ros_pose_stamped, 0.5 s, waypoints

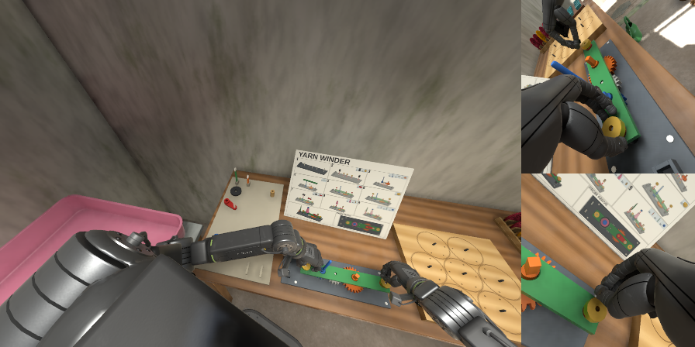R 441 -236 77, 0 1 -100, 97 25 0, 0, tips 23 44 98, 19 48 105, 6 40 101, -8 36 47, -19 35 43. L 359 -7 63, 0 0 -100, -38 93 0, 29, tips 13 -18 105, 20 -60 105, 5 -60 105, -9 -34 55, -18 -33 49. Base. Camera 125 39 699, 61 34 -72, 49 -87 0
right_pose: {position: {x: 0.4410, y: -0.2356, z: 0.0773}, orientation: {x: -0.612, y: -0.791, z: -0.003, w: 0.002}}
right_gripper: {position: 0.0000}
right_thumb: {thumb_x: 0.0229, thumb_y: 0.0440, thumb_z: 0.0985}
right_index: {index_x: 0.0192, index_y: 0.0481, index_z: 0.1050}
right_middle: {middle_x: 0.0059, middle_y: 0.0403, middle_z: 0.1010}
right_ring: {ring_x: -0.0085, ring_y: 0.0360, ring_z: 0.0475}
right_little: {little_x: -0.0186, little_y: 0.0346, little_z: 0.0430}
left_pose: {position: {x: 0.3591, y: -0.0073, z: 0.0631}, orientation: {x: -0.192, y: 0.981, z: -0.002, w: 0.001}}
left_gripper: {position: 0.0293}
left_thumb: {thumb_x: 0.0127, thumb_y: -0.0179, thumb_z: 0.1047}
left_index: {index_x: 0.0199, index_y: -0.0595, index_z: 0.1052}
left_middle: {middle_x: 0.0053, middle_y: -0.0601, middle_z: 0.1051}
left_ring: {ring_x: -0.0087, ring_y: -0.0343, ring_z: 0.0547}
left_little: {little_x: -0.0182, little_y: -0.0330, little_z: 0.0490}
base: {forward: 0.0000, left: 0.0000, turn_left: 0.000}

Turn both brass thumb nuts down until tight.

right_pose: {position: {x: 0.4405, y: -0.2355, z: 0.0820}, orientation: {x: -0.612, y: -0.791, z: -0.003, w: 0.002}}
right_gripper: {position: 0.0335}
right_thumb: {thumb_x: 0.0129, thumb_y: 0.0160, thumb_z: 0.1045}
right_index: {index_x: 0.0202, index_y: 0.0621, index_z: 0.1050}
right_middle: {middle_x: 0.0057, middle_y: 0.0621, middle_z: 0.1054}
right_ring: {ring_x: -0.0084, ring_y: 0.0341, ring_z: 0.0556}
right_little: {little_x: -0.0186, little_y: 0.0336, little_z: 0.0470}
left_pose: {position: {x: 0.3591, y: -0.0078, z: 0.0630}, orientation: {x: -0.192, y: 0.981, z: -0.002, w: 0.002}}
left_gripper: {position: 0.0258}
left_thumb: {thumb_x: 0.0132, thumb_y: -0.0223, thumb_z: 0.1036}
left_index: {index_x: 0.0198, index_y: -0.0596, index_z: 0.1052}
left_middle: {middle_x: 0.0054, middle_y: -0.0596, middle_z: 0.1050}
left_little: {little_x: -0.0180, little_y: -0.0330, little_z: 0.0492}
base: {forward: -0.0002, left: 0.0000, turn_left: 0.000}
